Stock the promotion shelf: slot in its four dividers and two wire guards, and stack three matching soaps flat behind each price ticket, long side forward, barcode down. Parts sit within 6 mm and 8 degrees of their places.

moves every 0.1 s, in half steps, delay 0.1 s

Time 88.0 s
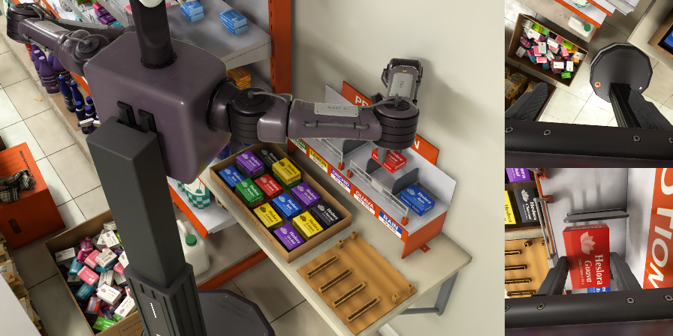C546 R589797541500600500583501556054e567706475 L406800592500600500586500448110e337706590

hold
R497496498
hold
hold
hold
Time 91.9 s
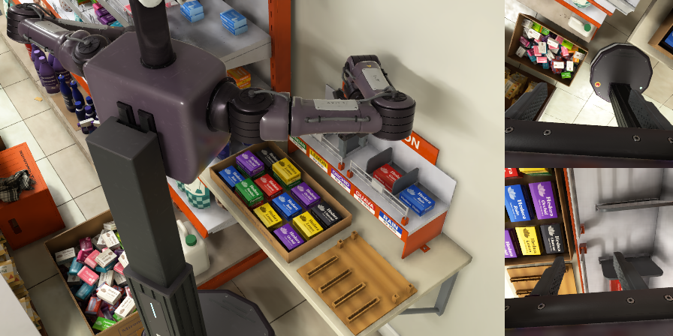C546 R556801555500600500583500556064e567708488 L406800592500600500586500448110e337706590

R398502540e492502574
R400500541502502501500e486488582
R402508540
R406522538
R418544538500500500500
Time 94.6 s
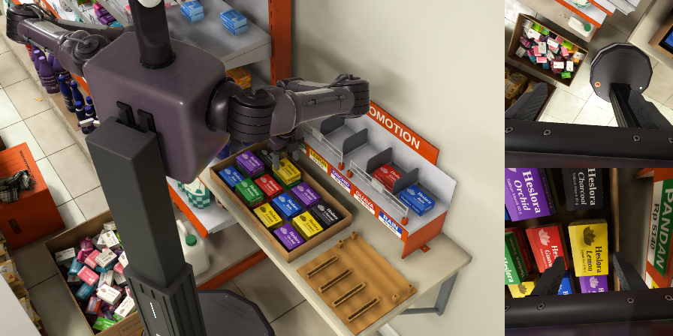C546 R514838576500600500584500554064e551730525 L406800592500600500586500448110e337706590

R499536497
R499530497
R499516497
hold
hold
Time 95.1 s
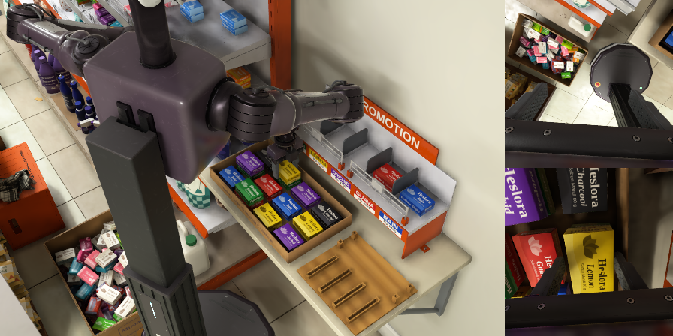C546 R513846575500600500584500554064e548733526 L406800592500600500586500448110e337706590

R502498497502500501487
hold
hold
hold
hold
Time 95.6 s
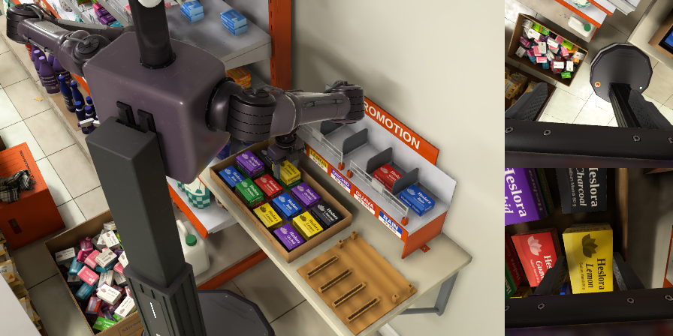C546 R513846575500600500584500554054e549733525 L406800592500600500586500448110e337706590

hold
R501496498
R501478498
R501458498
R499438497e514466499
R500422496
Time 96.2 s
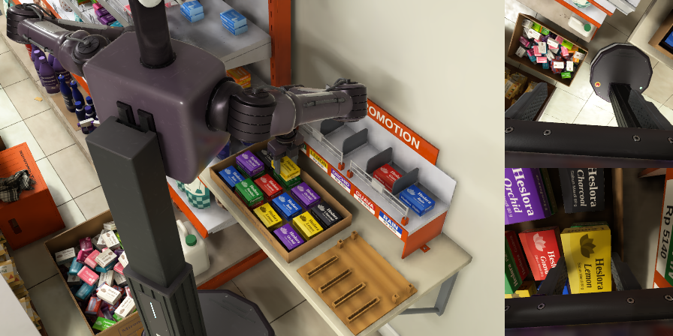C546 R513837575500600500584500554054e551729524 L406800592500600500586500448110e337706590

R505408496
R510404494
R520406493498498499500
R533408491e520450482
R543412493500496500500e522434478
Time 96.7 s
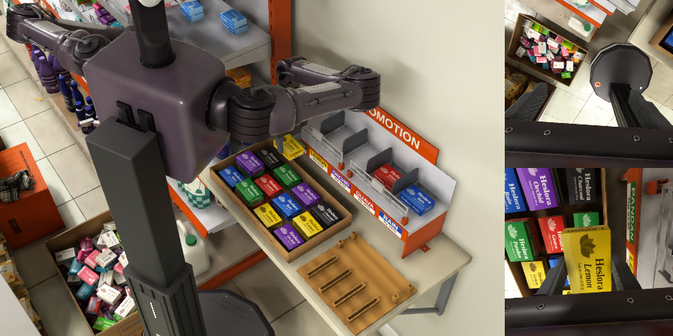C546 R518812575500600500584500555054e558716519 L406800592500600500586500448110e337706590

R553420496500496500500e518420481
R569440505e510434483
R582462518500498500500e507462483
R590486525e501486494
R592500529e497496505
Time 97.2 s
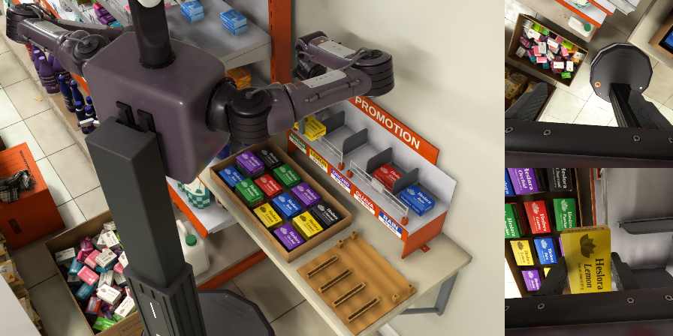C546 R538798578500600500582500557054e561702514 L406800592500600500586500448110e337706589

R591504530e496498511
R586504527
R570504523
R549500515
R524498507
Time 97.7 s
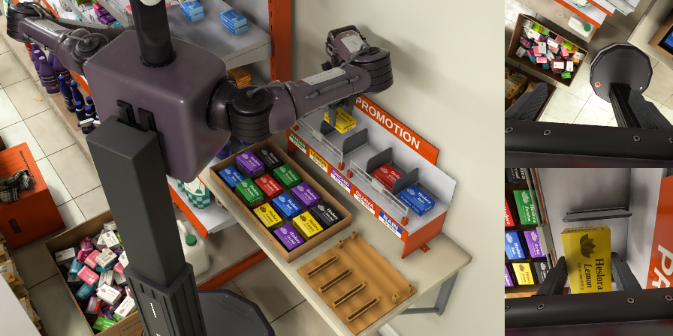C546 R559799586500600500582500557054e560702517 L406800592500600500586500448110e337705590

R507498500
hold
hold
R498522496
R499548495
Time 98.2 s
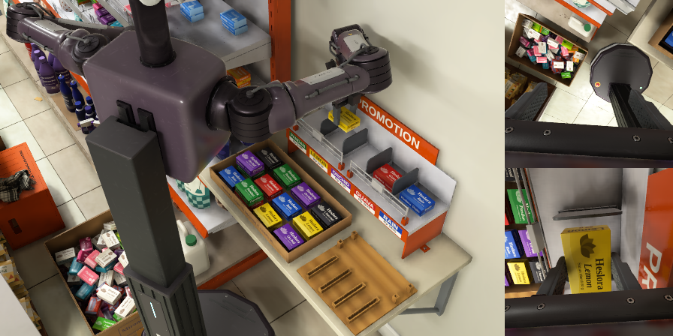C546 R559801586500600500582500557054e560703517 L406800592500600500586500448110e337705590

R499566495
R499572497
R499562497
R499546497
R498530496
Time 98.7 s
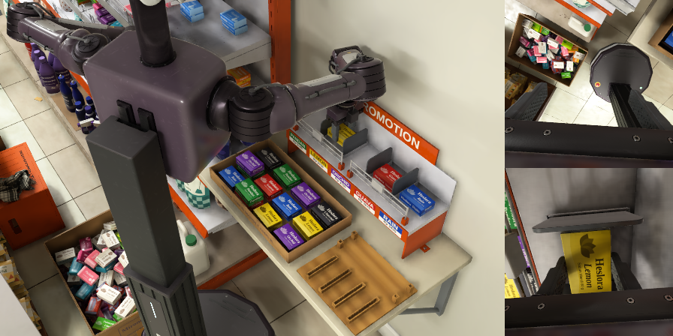C546 R560819586500600500582500557054e558712521 L406800592500600500586500448110e337705590

R498518496
R499508497
hold
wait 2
R501502498500500500510
hold
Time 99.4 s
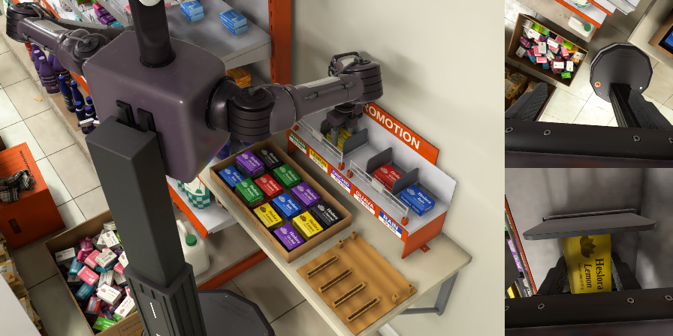C546 R559821586500600500582500557054e557714521 L406800592500600500586500448110e337705590

hold
hold
hold
hold
R498482496
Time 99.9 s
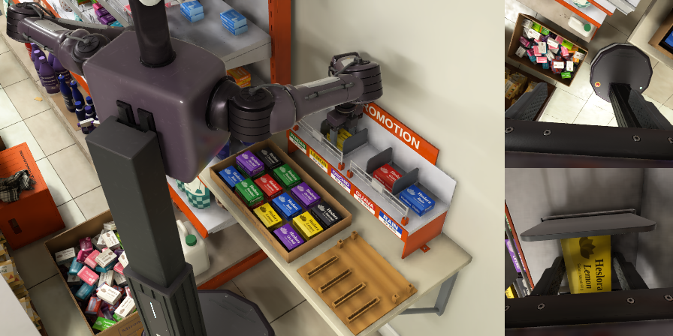C546 R560822586500600500582500557064e557714521 L406800592500600500586500448110e337705590

R498456496e505474499
R499428497e509458493
R500408496
R477416496
R438450499
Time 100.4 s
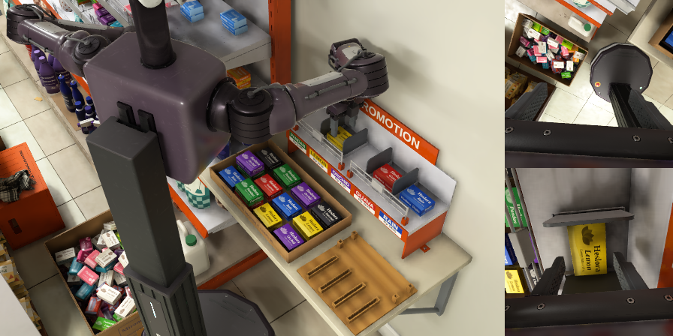C546 R559805586500600500582499557064e560704517 L406800592500600500586500448110e337706589

R408480499
R396496499500498500500
R393504500e481502533
R394504498499498502500
R395510497
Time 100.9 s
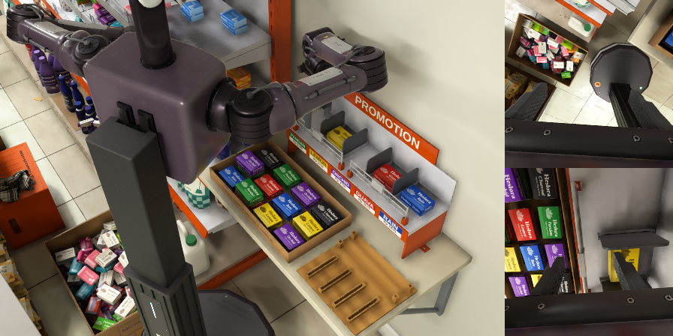C546 R533801586500600500582500558064e557704523 L406800592500600500586500448110e337706589

R397522498500498500500
R406540498
R415556499500498500500
R420566497
R422570498502498501500
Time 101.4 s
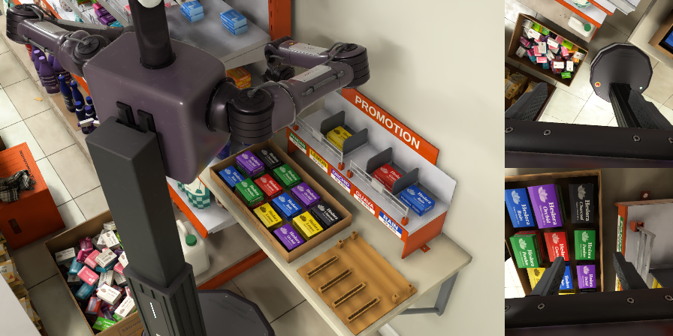C546 R506812586501600499581500559064e547714535 L406800592500600500586500448110e337706590

R425570498e449544540
R425570498
R434562498502498501500
R448548497
R469528498
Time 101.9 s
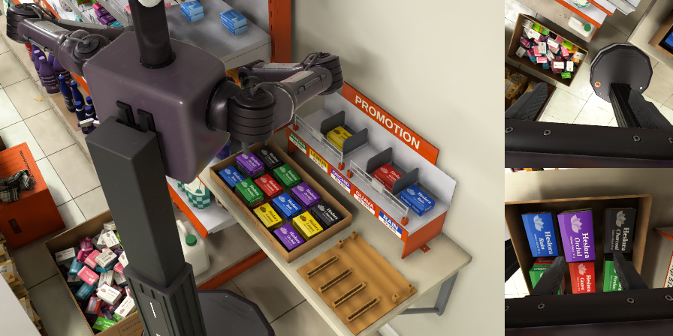C546 R486831587500600500580500560064e533726544 L406800592500600500586500448110e337706590

R489510496
hold
hold
R501498498
hold
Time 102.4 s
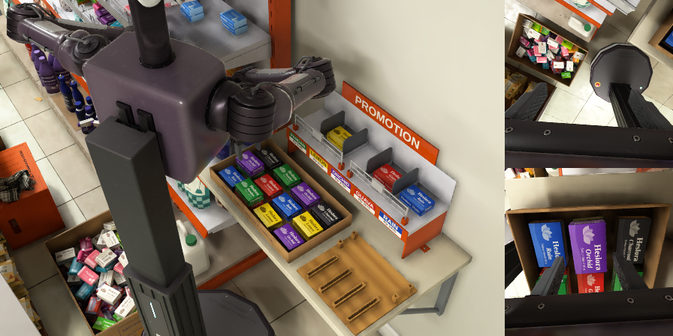C546 R484833586500600500580500560064e532727544 L406800592500600500586500448110e337706590

hold
R501500498
R501500498
hold
hold
R500524496
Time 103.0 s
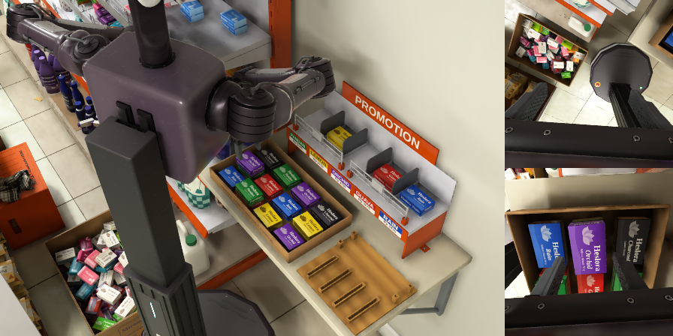C546 R484833587500600500580500560064e532727544 L406800592500600500586500448110e337706590

R500550496
R503556495
R502546497500500500500
R502526497
R499506497
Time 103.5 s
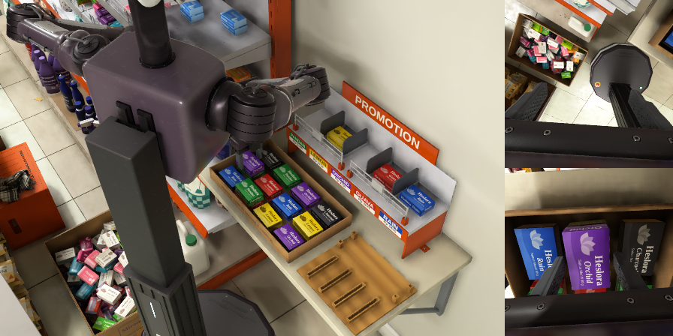C546 R484845586500600500580500560064e528734544 L406800592500600500586500448110e337706590

hold
hold
R501498498500500500487
hold
hold
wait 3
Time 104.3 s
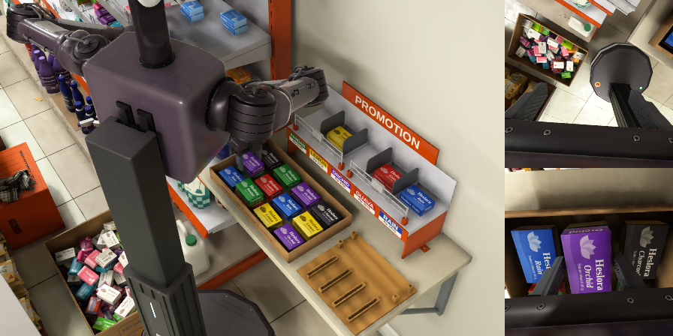C546 R484846587500600500580500561054e528734544 L406800592500600500586500448110e337706590

R500496496
R500476496e507482504
R501452498e517468503
R506430497e525460501
R517414494e536452493
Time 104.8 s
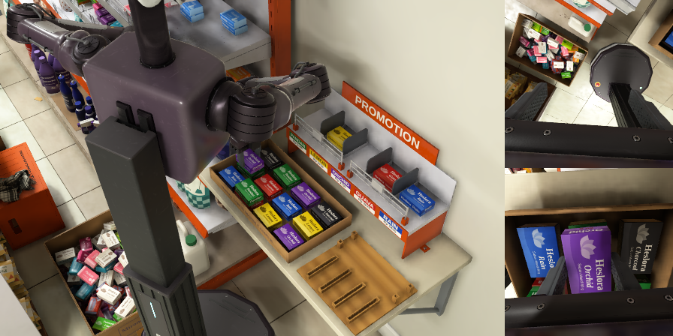C546 R484839586500600500580500560054e532728544 L406800592500600500586500448110e337706590

R545416487500502500500e552450479
R570428479e563450463
R583434477499502502500e564454454
R586436476e560452449
R583436477500504500500
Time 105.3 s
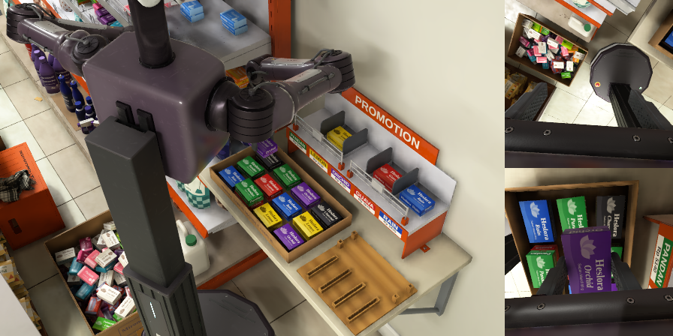C546 R500818582500600500581500559054e548714533 L406800592500600500586500448110e337706590

R583434477
R583436477498502499500
R586440476498502499500
R591452475
R600468473500502500500e528462440
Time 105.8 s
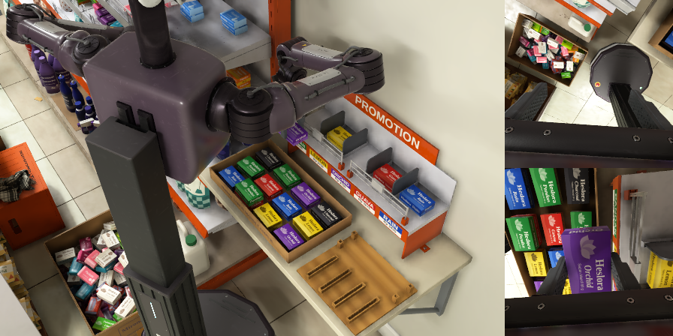C546 R524801577500600500582500557054e560704516 L406800592500600500586500448110e337706589

R603486470e519464448 Le504498505
R604498473e516482454
R603502470e514496453
R604502473e511496462
R602504472
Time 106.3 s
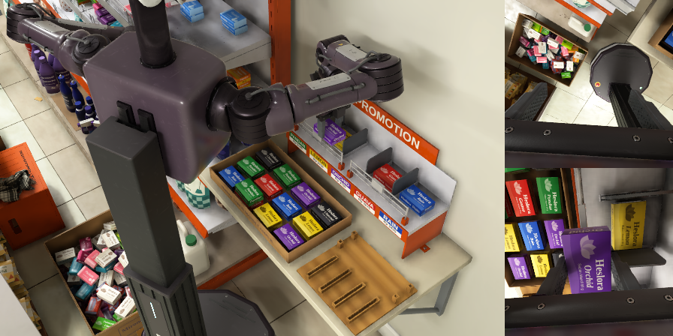C546 R553798569500600500582500557054e565699502 L406800592500600500586500448110e337706589

R600502473
R581504476
R558500483
R528500491
R506498497
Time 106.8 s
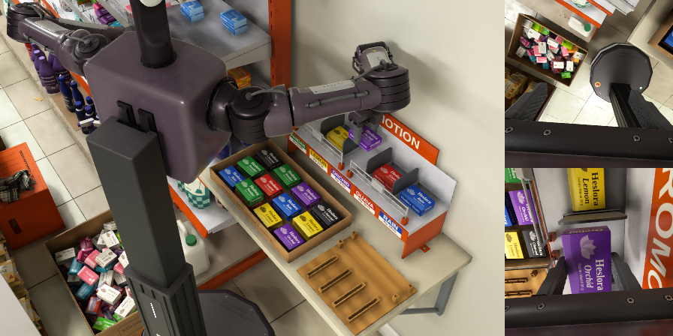C546 R575799564500600500582500557054e566700497 L406800592500600500586500448110e337705590

hold
hold
hold
hold
R498522496
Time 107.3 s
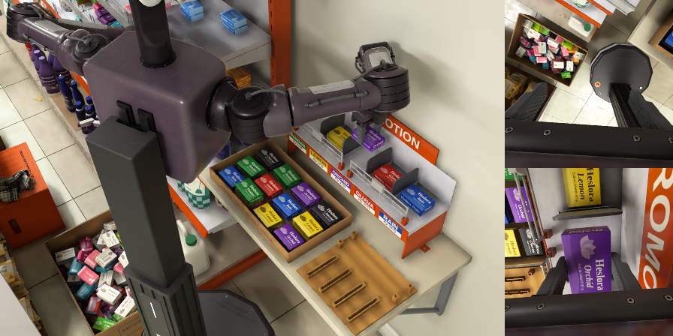C546 R575799564500600500582500557054e566700497 L406800592500600500586500448110e337705590

R496548495
R498564496
R498570499
R498560499
R498544499
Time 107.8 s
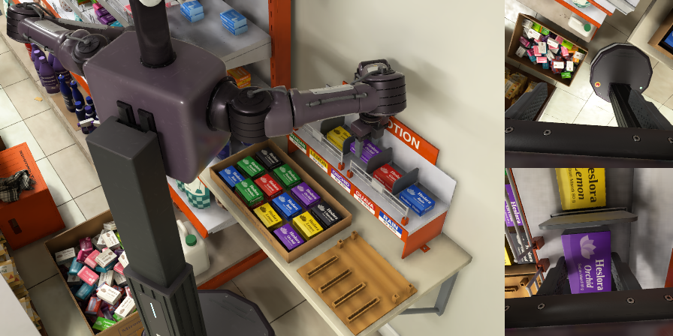C546 R575816564500600499582501557054e565707501 L406800592500600500586500448110e337705590

R499530497
R498520496
hold
R498500499
hold
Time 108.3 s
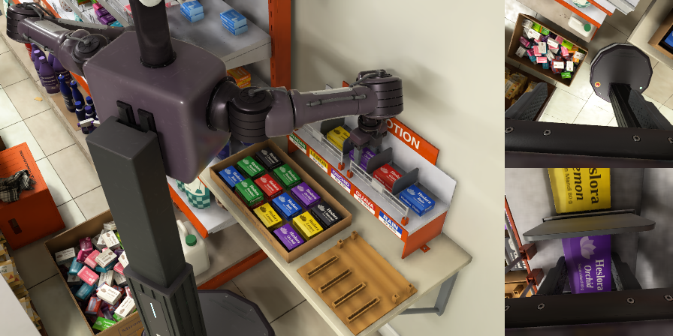C546 R575821563500600500582500557054e565710502 L406800592500600500586500448110e337705590

hold
R499500497500500500510
hold
hold
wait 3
R498482499
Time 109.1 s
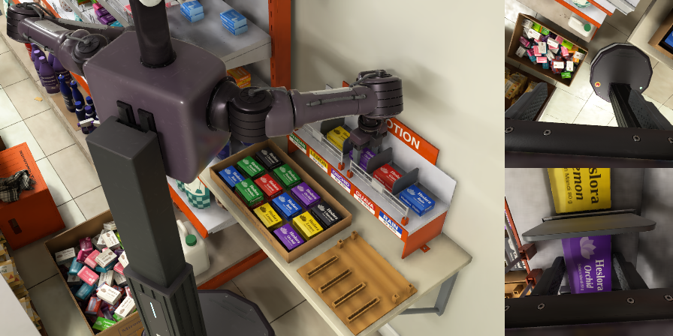C546 R575821563500600499582500557064e565710502 L406800592500600500586500448110e337705590

R498456499
R498428499
R498408496
R475416495e503462479
R436452490e502474485
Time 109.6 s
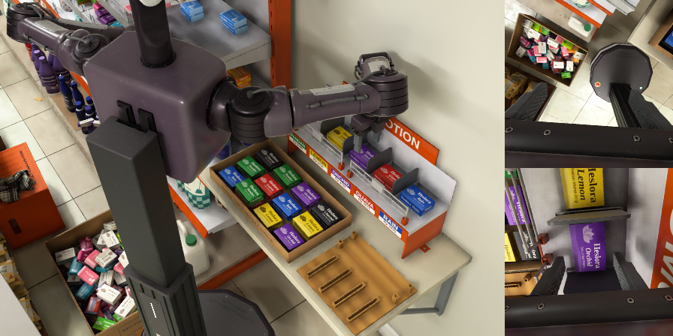C546 R573803563500600500582500557064e566702496 L406800591500600500586500448110e337706589

R406482487
R395496489500502500500
R393506488
R394510487500502500500
R394516487
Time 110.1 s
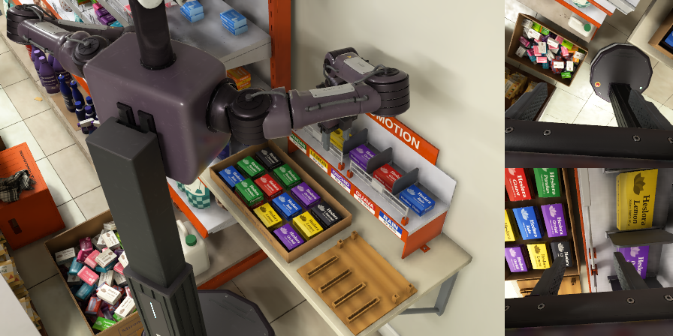C546 R545802560501600500583499556064e566702497 L406800592500600500586500448110e337706589

R399528487499502502500e493516544
R400540488e489518554
R405548488
R408550488
R407548489502502501500
